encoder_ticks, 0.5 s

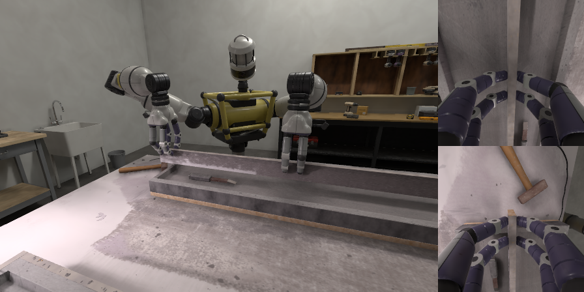R joints 31 122 -16 128 -54 89 70, 341 -619 151, -6 4 -100, -69 72 7, 12, tips 29 -16 233, 29 22 235, -29 21 235, -29 -16 233. L joints 101 -14 -79 43 -89 99 12, 783 -195 130, 5 -7 -100, 69 -72 8, 13, tips 29 20 231, 29 -19 231, -29 -19 232, -29 19 233. Torso joints 552. Camera 1395 -815 488, -87 40 -30, 43 90 -3
2401,3434,1862,3501,1433,3065,2843,12,29,-16,233,29,22,235,-29,21,235,-29,-16,233,3203,1890,1154,2540,1038,3176,2187,13,29,20,231,29,-19,231,-29,-19,232,-29,19,233,552

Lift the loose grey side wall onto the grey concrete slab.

2397,3433,1860,3505,1425,3059,2848,0,29,7,222,29,-18,215,-29,-18,215,-29,17,216,3195,1895,1151,2550,1036,3171,2188,0,29,6,224,29,9,217,-29,10,218,-29,-15,216,551
